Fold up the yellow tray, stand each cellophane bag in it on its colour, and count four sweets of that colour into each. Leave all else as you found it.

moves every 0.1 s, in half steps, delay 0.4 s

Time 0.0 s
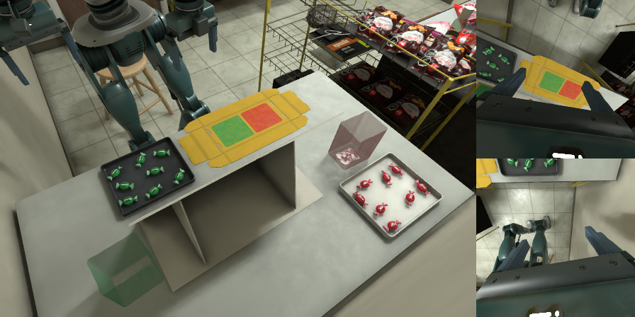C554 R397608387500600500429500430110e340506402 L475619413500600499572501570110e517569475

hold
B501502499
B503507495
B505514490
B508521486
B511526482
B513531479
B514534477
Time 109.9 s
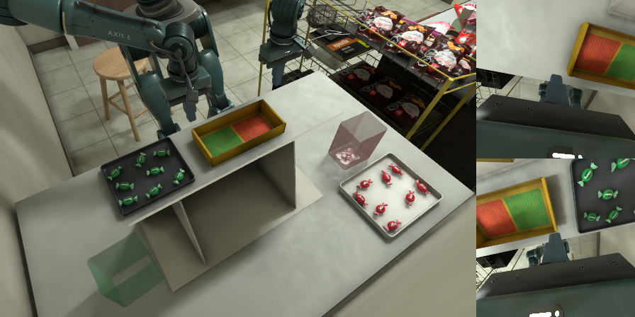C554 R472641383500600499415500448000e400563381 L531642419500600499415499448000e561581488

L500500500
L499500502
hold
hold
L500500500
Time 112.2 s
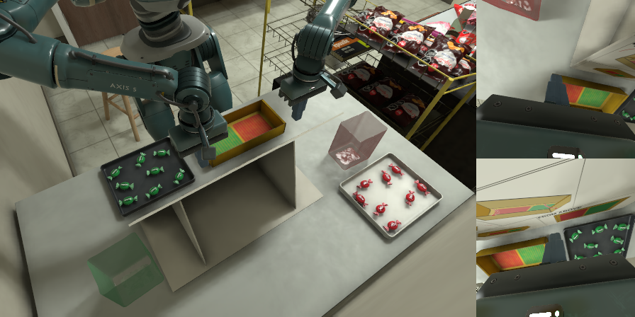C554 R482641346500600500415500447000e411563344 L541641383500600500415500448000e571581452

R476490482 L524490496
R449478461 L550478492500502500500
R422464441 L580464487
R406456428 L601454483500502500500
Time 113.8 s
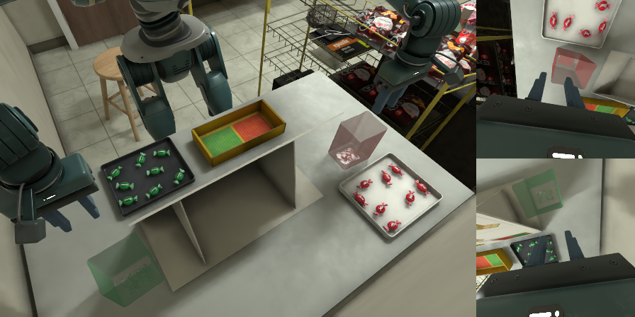C554 R435619294500600500415501447036e384557349 L590625375500600500413500452036e571570448

R504502498
hold
L501504498
L503524495500506500500
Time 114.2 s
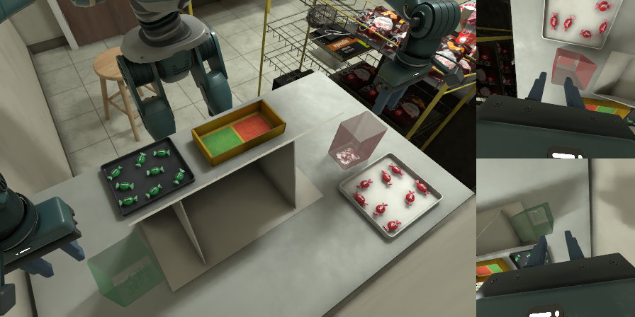C554 R435618282500600500415500447036e395559345 L590625375500600500413500451036e571570448

L505548492500512500500
L505572492500512500500
L505586496
L501588498
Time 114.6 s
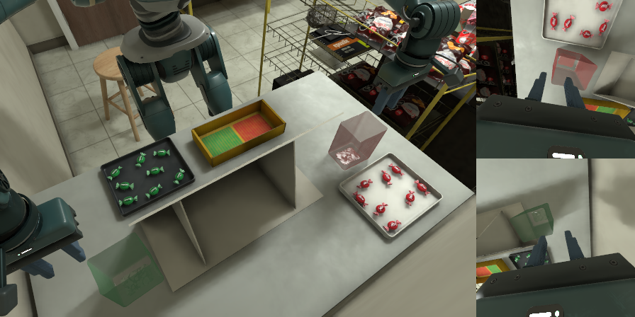C554 R436618282500600500415500447036e396559345 L590627374500600500412500453036e570571447

L501580498500500500496
L501554498
L500526500500500500496
L500508500498500499496
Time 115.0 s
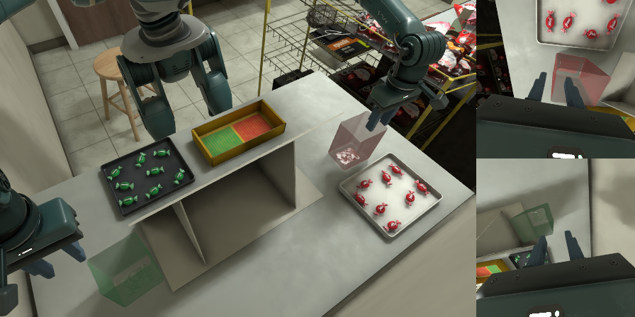C554 R436619282500600500415500447036e396559345 L591644374500600500409500457036e567578444

L500506500500500500496
L500504500500500500496
L498500499500500500496
L502498501500500500496
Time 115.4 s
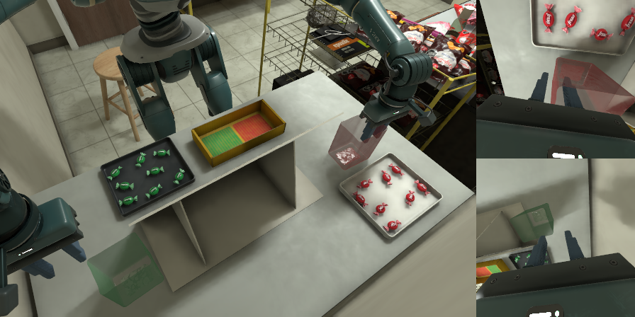C554 R436619282500600500415500447036e396559345 L591651373500600500409500458028e565582443

L502500501500500500496
L500500500500500500496
L500500500500500500496
L500500500500500500496
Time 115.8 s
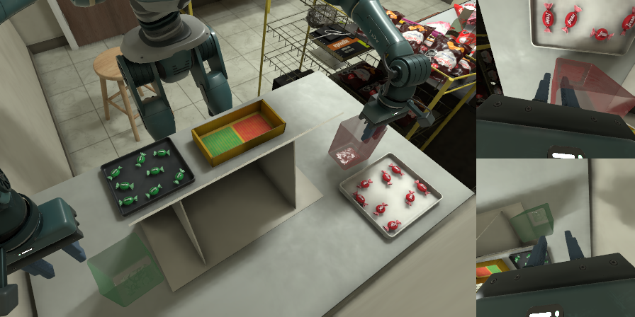C554 R436619282500600500415500447036e396559345 L591652373500600500409500458020e565582442

L500500500500500500496
hold
L500500500500500500497
hold
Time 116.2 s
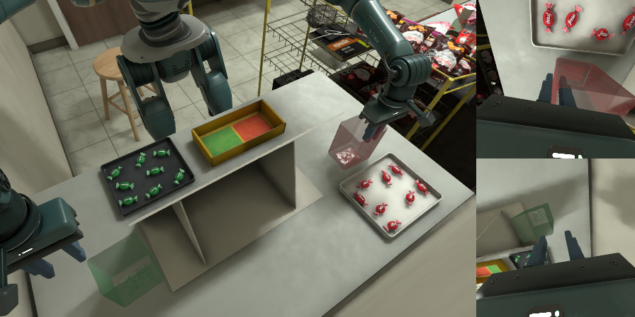C554 R436619282500600500415500447036e396559345 L591652373500600500409500458012e565582442

L500500500500500500497
hold
hold
L499466502500500500505
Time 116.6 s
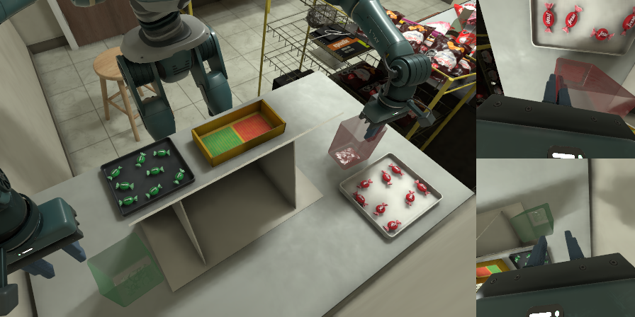C554 R436619282500600500415500447036e396559345 L591652373500600500409500458002e565582442

L494434506
L478426524500498500500
L456442548
L436460571500496500500
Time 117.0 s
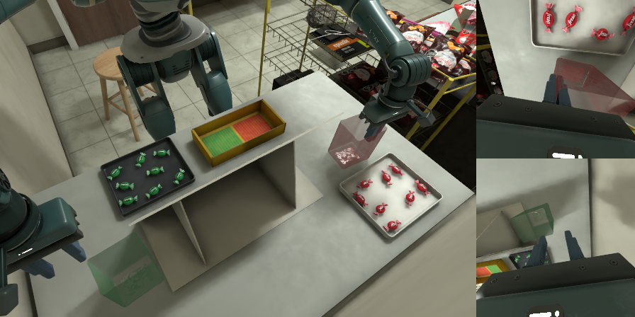C554 R436619282500600500415500447036e396559345 L591650374500600500409500458002e566581443

L419476586
L404488591501494503500
L391490585502494504500
L378492565503494502500
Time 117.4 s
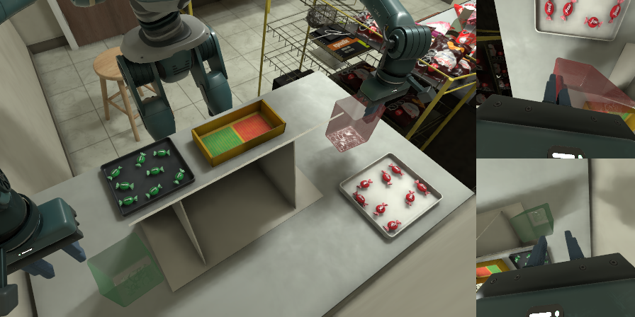C554 R436619282500600500415500447036e396559345 L583637382501600499410501456002e575576457

L366494540502494501500
L359498517502494501500
L358500500502494501500
L371502491502494501500e477510428
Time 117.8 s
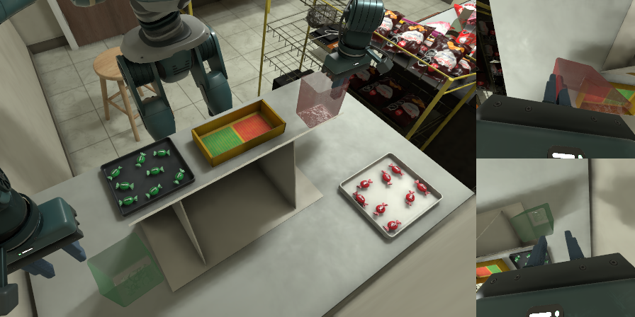C554 R436618282500600500415500447036e396559345 L561634399500600499412500453002e580576472

L395502490
L433500493500498500500
L471500498
L493500500
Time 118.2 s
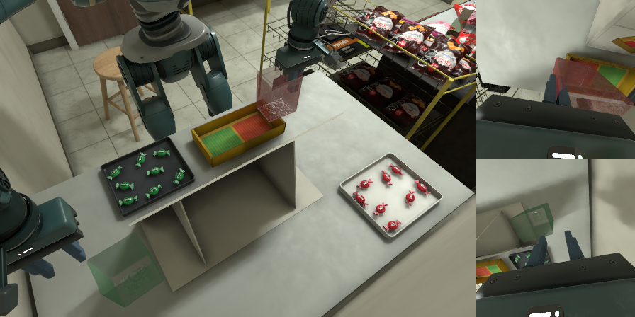C554 R436619282500600500415500447036e396559345 L533633400500600500414500449002e576579462

hold
hold
hold
hold
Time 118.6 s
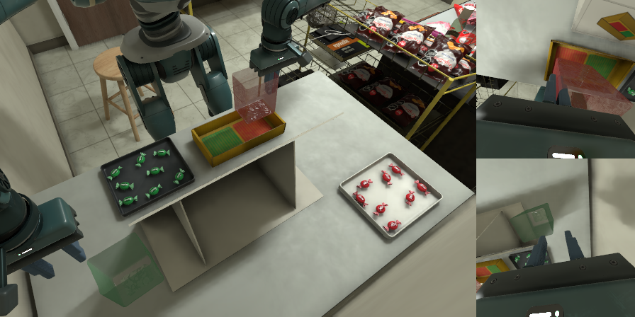C554 R436619282500600500415500447036e396559345 L524634399500600500414500448002e574579456

L503500499
hold
hold
hold
L500506500
